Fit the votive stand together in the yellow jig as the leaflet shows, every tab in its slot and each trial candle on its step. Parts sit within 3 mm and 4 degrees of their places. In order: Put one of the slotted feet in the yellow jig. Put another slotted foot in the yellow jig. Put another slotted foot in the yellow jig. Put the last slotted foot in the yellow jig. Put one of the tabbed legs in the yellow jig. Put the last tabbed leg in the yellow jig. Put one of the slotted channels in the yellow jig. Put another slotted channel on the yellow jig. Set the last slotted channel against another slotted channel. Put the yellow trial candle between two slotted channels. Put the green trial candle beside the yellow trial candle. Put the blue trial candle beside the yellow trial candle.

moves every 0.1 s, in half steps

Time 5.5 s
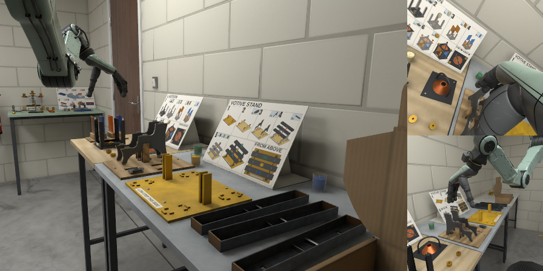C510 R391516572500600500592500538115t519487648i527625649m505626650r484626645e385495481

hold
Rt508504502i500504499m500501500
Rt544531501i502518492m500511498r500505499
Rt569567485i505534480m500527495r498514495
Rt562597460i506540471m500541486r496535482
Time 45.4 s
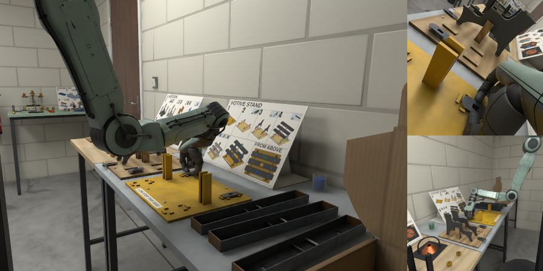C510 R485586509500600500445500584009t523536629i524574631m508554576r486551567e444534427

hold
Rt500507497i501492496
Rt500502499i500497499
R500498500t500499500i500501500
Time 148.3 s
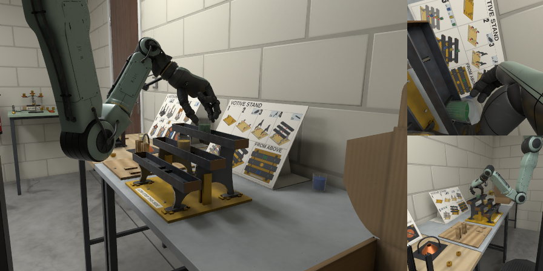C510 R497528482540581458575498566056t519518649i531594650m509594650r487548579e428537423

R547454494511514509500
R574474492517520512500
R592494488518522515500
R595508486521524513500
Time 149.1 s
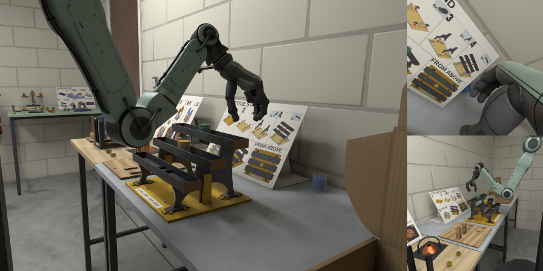C510 R532528478511597476593499536056t519518649i531594650m509594650r487548579e451530434

R582520491525524507500
R582522491526524505500
R582522493526526503500
R584524493526526501500
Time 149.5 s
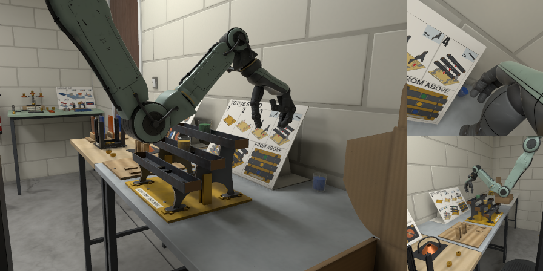C510 R550533476502600494598499517056t519518649i531594650m509594650r487548579e461527432

R586528493524524501500
R589532496524524501500
R585534495524524499500
R565534494521518497500
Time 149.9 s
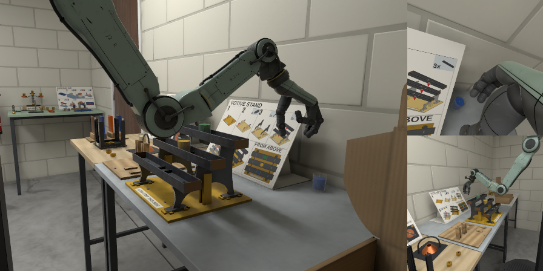C510 R569540475501599511600499499056t519518649i531594650m509594650r487548579e469523431

R543528498513512496500
R520518501506506497500
hold
hold
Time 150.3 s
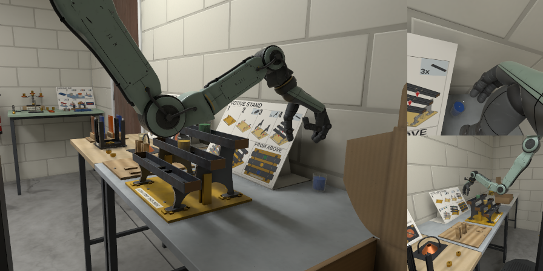C510 R573543475502599515600498496056t519518649i531594650m509594650r487548579e471523430

hold
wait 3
R500500502
hold
hold
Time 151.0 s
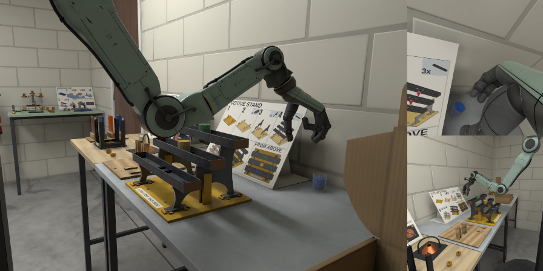C510 R573543476503599515600498496056t519518649i531594650m509594650r487548579e470523430

hold
B496500500
B485500500
B474500500
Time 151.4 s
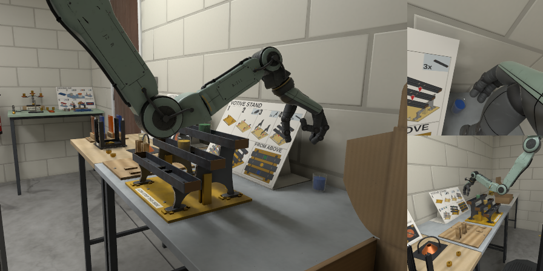C510 R570544474502599515600498496056t519518649i531594650m509594650r487548579e468523429

B470500500
B475500500
B488500500
hold
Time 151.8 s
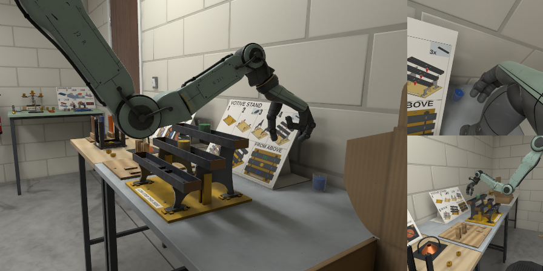C510 R560542470504599516600497496056t519518649i531594650m509594650r487548579e458523425

hold
hold
hold
hold
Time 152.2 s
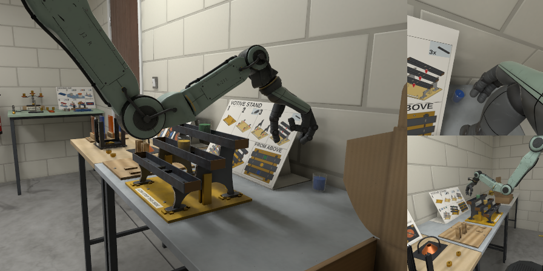C510 R561543471503599515600498496056t519518649i531594650m509594650r487548579e459523425

hold
hold
hold
hold
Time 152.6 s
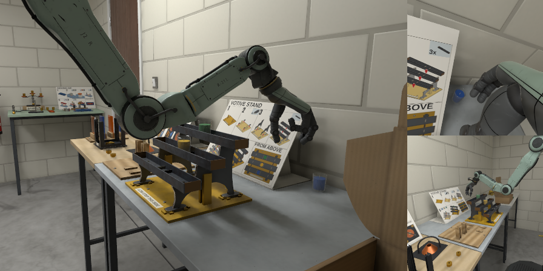C510 R562543471503599515600498496056t519518649i531594650m509594650r487548579e459523425

R507500493504502501500
R522510487508506499500
R543538481512514500500
R557564479518520500500
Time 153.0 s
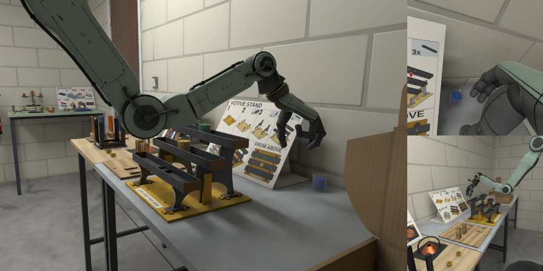C510 R568549468504597522599499488056t519518649i531594650m509594650r487548579e460522423

R568570487523522497500
R573566494523522493500
R564558500519520492500
R550552503515516494500
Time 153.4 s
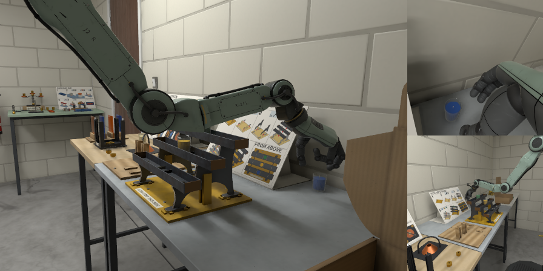C510 R583563468511593536596499473056t519518649i531594650m509594650r487548579e466519422

R530536504509510495500
R512520502504506497500
R504506501
hold
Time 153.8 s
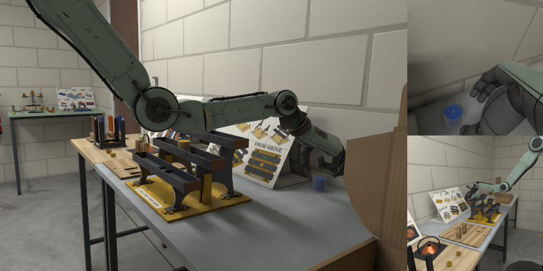C510 R586567468513591538595499470056t519518649i531594650m509594650r487548579e468518422

hold
R504506515
R508514529
R511522538
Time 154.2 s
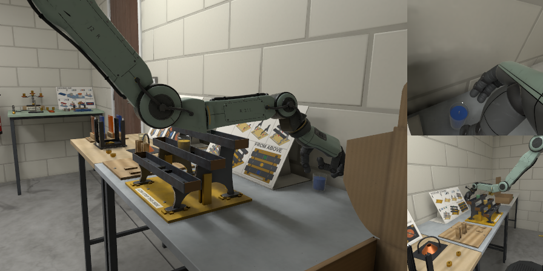C510 R588569472513591538595499470056t519518649i531594650m509594650r487548579e469517424

R511530538500502498500
R509532527
R504530517
R501516506
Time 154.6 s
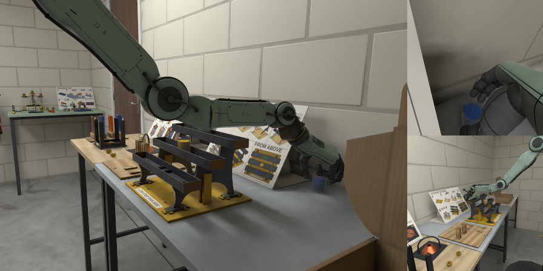C510 R589576478514591538595498469056t519518649i531594650m509594650r487548579e473512428

hold
hold
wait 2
R500500498
hold
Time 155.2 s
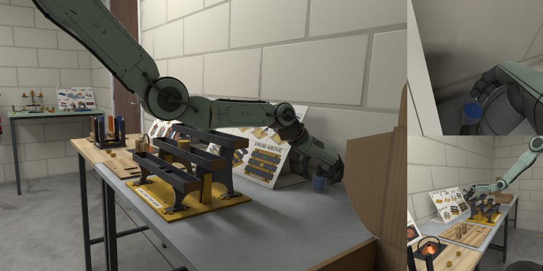C510 R589576478515591538595498469056t519518649i531594650m509594650r487548579e473513428

R500500498
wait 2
Rt500502500i500497500m500498500
Rt500505500i500494500m500495500
Rt500505500m500495500
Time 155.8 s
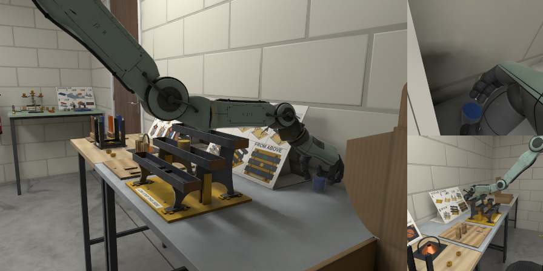C510 R589576478515591538595498469050t519521649i531590650m509590650r487548579e473513428

Rt500505500i500494500m500495500
Rt500504500i500493500m500495500
Rt500504500i500493500m500495500
Rt500504500i500493500m500495500
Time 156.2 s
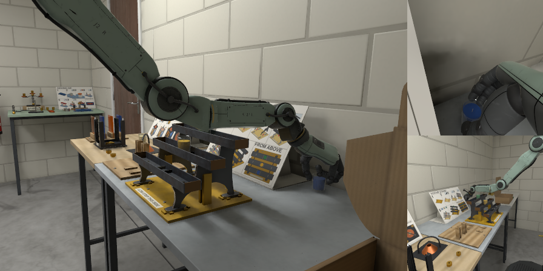C510 R589576478515591538595498469039t520525649i531583651m508584650r487548579e473513428

Rt500499500i500498500m500495500
Rt500499500i500499499m500495500
Rm500494500
Rt500503500i500497500m500499500
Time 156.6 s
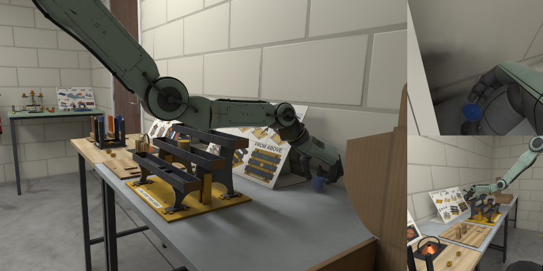C510 R589576478515591538595498469038t520523649i531581650m509579650r487548579e473513428

Rt500508499i500495500m500499499r500500499
Rt501513498i499493499m499497498r500500496
Rt501514498i499493498m499495498
Rt501509499i499495499m500497499r500500496
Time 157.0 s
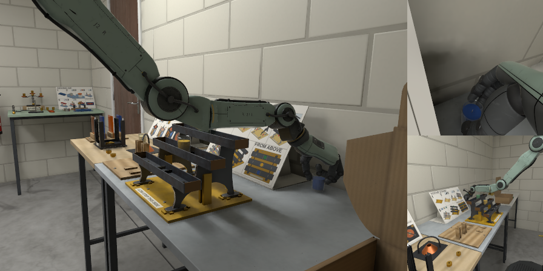C510 R589576478515591538595498469035t519525649i531580650m508579650r487548576e473513428

R500490500r500500497
R500478500i499495499r500500497
R500464500r500501497
R498454500r500501497
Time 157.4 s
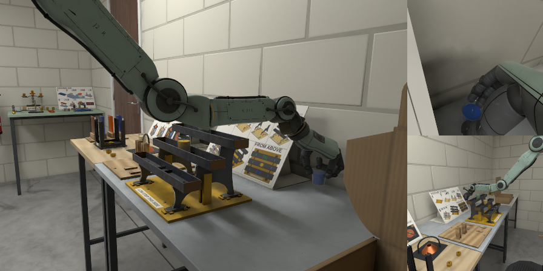C510 R589570478515591538595498469035t519525649i531580651m508580650r487549572e472513428

R500458500t501510498i499494498m500497499r500501497
R500470500t501511498m500496498r500501497
R500484500t501513497i499493498
Rr500501498
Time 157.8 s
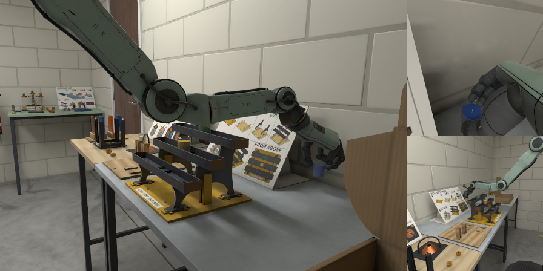C510 R589564477515591538595498469035t519526649i531580650m508580649r487550569e471514427

Rt501512498r500502498
hold
B499500500
B492500500
B479500500
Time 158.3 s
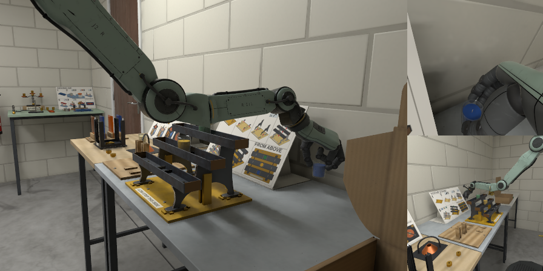C510 R588565477514591538595498469035t519525649i531580650m508580649r487552567e470514427

B466500500
B457500500
B454500500
B456500500
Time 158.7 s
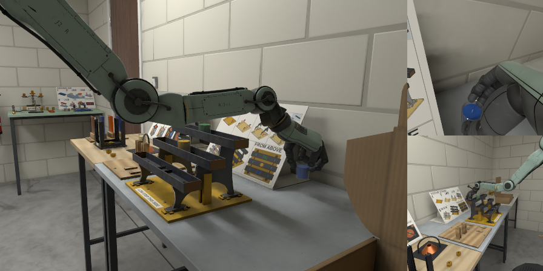C510 R571564470515591538595498469035t519525649i531580650m508580649r487552567e454514420

B463500500
B474500500
B488500500
hold
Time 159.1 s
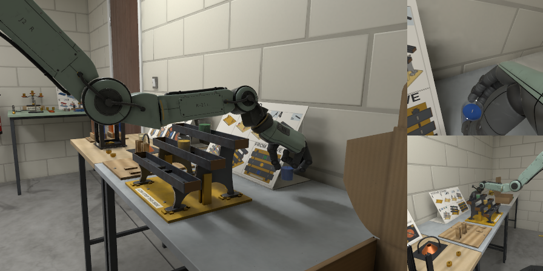C510 R560564466515591539595497469035t519525649i531580650m508580649r487552567e443514416

hold
hold
hold
hold
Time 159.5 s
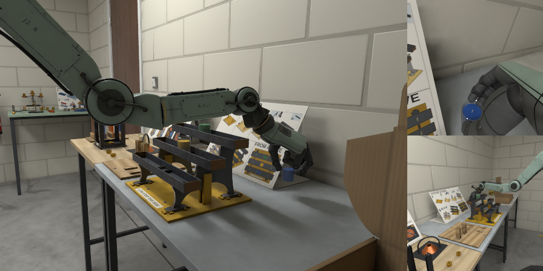C510 R561565466515591538595498469035t519525649i531580650m508580649r487552567e443514416

R498476500
R500454500
R498432500
R492414499
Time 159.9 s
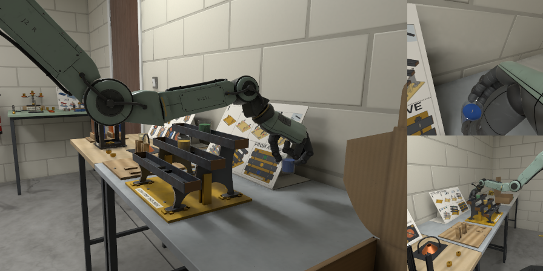C510 R561555466515591538595498469035t519525649i531580650m508580649r487552567e443514416

R484402500
R478400499
R468404498
R456412496
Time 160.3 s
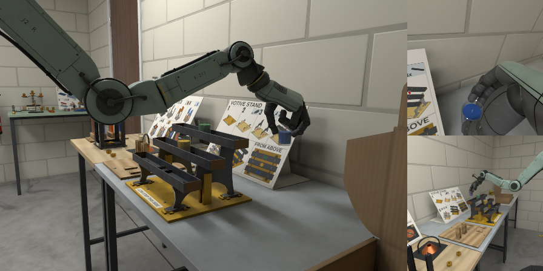C510 R556534465515591539595497469035t519525649i531580650m508580649r487552567e443514416

R436428496
R418448495
R404476493
R398496493500500502500
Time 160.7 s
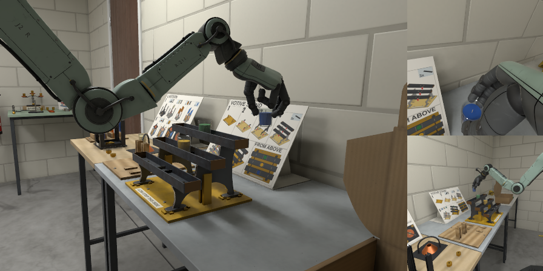C510 R539522464516591539595497469035t519525649i531580650m508580649r487552567e435520416

R396506492500504502500
R396506492500510502500
R396504494500512502500
R396502494499514504500
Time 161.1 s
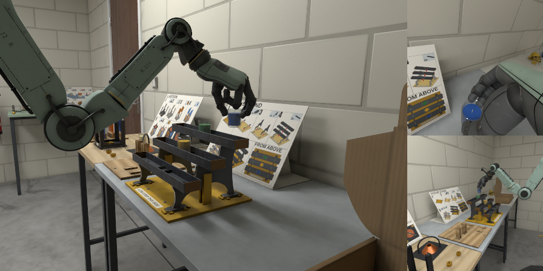C510 R516523462519591538593497462035t519525649i531580650m508580649r487552567e419528413

R396500494499514504500
R396496496498514502500
R396494496498516502500m499497500
R396496496500516502500
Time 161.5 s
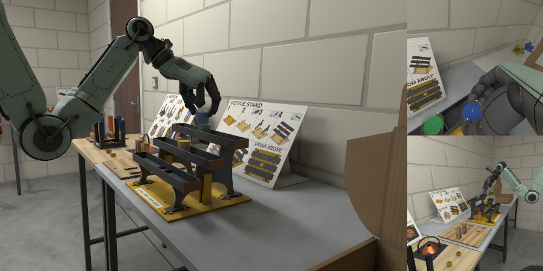C510 R493522461523591535587497451035t519526649i531580650m508580649r487552567e406533412

R398506497499516504500
R402520497499514504500
R413546499500514502500
R430570499498512502500
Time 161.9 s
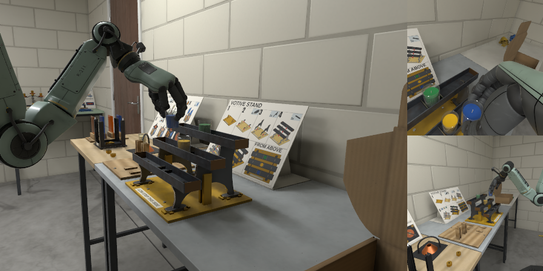C510 R472526460527591533581497441035t519526649i530580650m508580650r487552567e393537406

R452584498498508502500
R470588498
R486572500
R494548499
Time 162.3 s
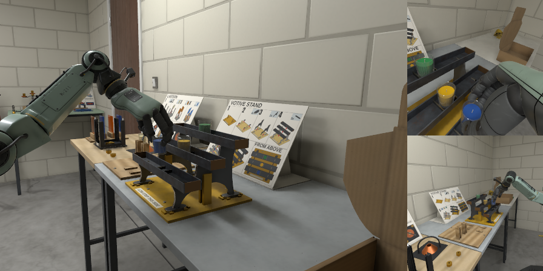C510 R464544460528591531579497438035t519526649i530580650m508580650r487552567e384538395

R498524500502500502500
R500508500
hold
hold
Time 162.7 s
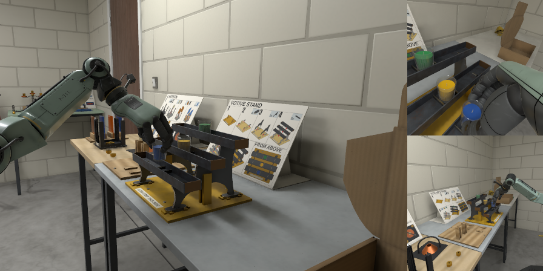C510 R464547460527591531579498438035t519526649i530580650m508580650r487552567e383538393

hold
R502500498
R504504497
R504506497
R504508497
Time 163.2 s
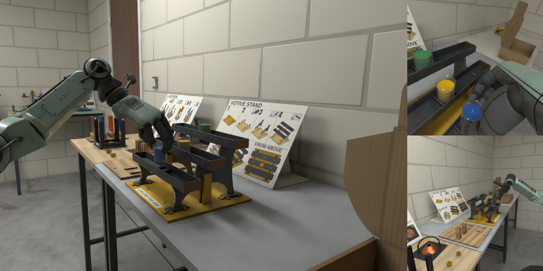C510 R465548460527591531579498438035t519526649i530580650m508580650r487552567e383539392

R502520498
R500534498
R500534500
R500524500
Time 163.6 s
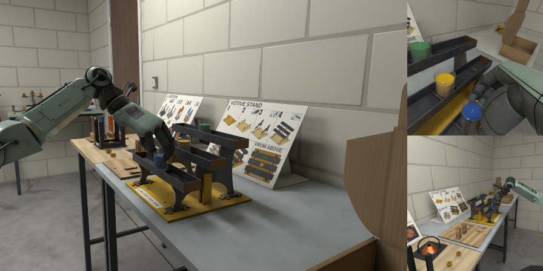C510 R465554459527591531579498438035t519526649i530580650m508580650r487552567e382539390

R498512500
hold
R500500500
hold
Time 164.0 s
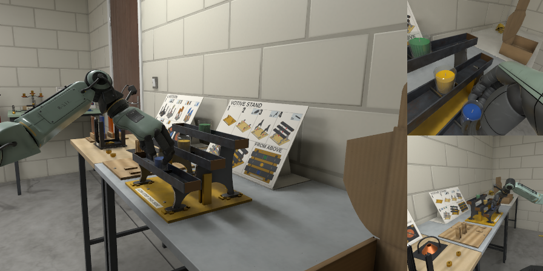C510 R465556459527591531579498438035t519526649i530580650m508580650r487552567e381539389

hold
R502498500
hold
R502498502
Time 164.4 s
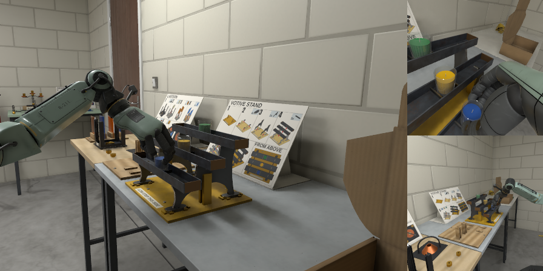C510 R465556459527591531579498438035t519526649i530580650m508580650r487552567e381539390

R500500502
hold
hold
hold
R500500500t500506499i500496499m500498499
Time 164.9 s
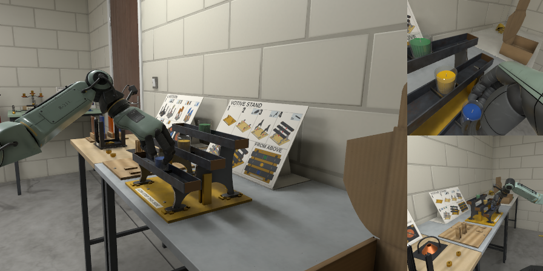C510 R465556460527591531579498438035t519526649i530580650m508580650r487552567e382539390

Rt499500500i500499500m500499500
Rt500499500i500501500m500501500
hold
Rt501500500i500501500m500502500
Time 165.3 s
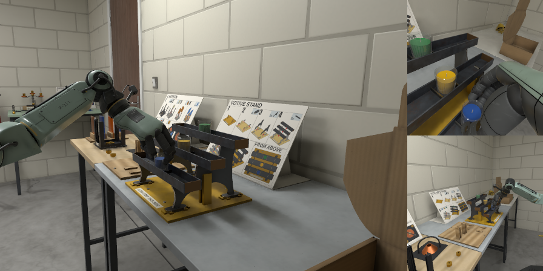C510 R465556460527591531579498438038t519524649i531582650m508581650r487552567e382539390

Rt500499500i500501500m500502500
Rt500495500i500506500m500505500r500500501
Rt500493500i500511500m500510500r500498505
Rt501491500i500512500m500512500r500498506
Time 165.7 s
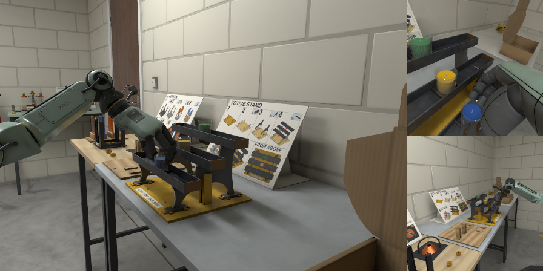C510 R465556460527591531579498438051t519519649i531590650m508589650r487551570e382539390

Rt501495500r500499506
Rt501499500r500499507
Rt500502500r500499506
R500492500r500498505
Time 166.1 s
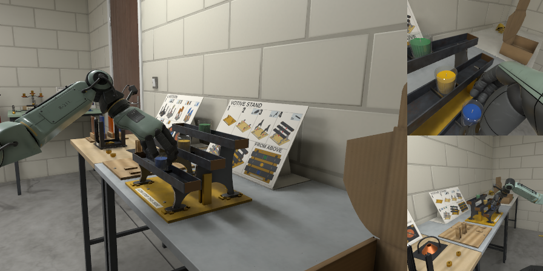C510 R465556460527591531579498438059t520516649i531595650m508595650r487549578e382539390

R500476500
R500456500498500498500
R498436502495500493500
R496420501491500489500
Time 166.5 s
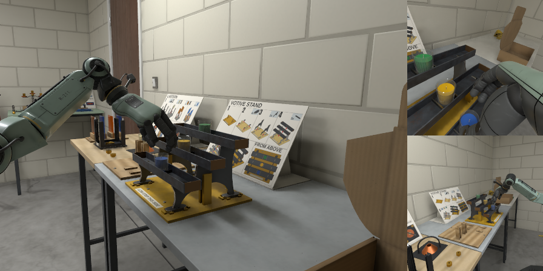C510 R465544460531591529578493438059t520517649i531595650m508595650r487548580e383538393

R496414501488500486500
R497416504486500484500
R499422504488500486500
R502440502491500489500
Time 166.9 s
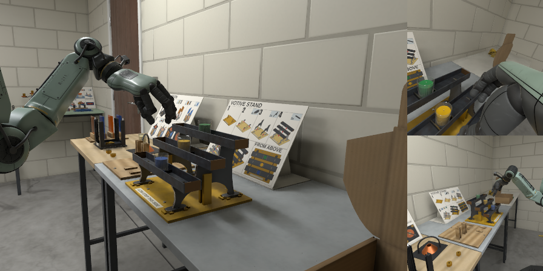C510 R465526460540589521577479439059t520517649i531595650m508595650r487548580e387538402

R502466502
R502486502498500498500
R500496500
hold
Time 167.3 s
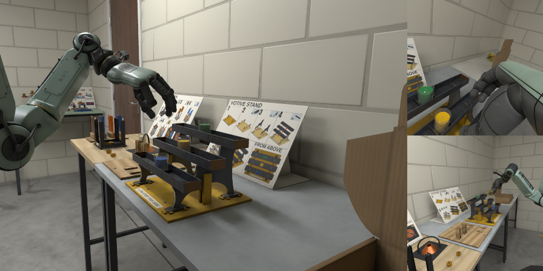C510 R465523460542589519577477440059t520517649i531595650m508595650r487548580e388537405

hold
hold
hold
hold
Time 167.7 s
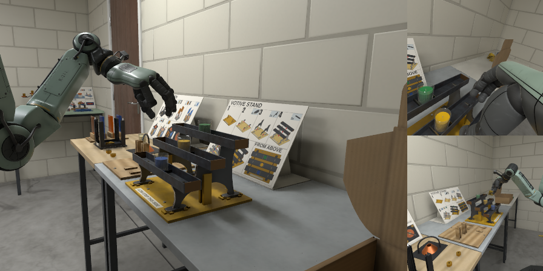C510 R465523460542589519577477440059t520517649i531595650m508595650r487548580e388537405

hold
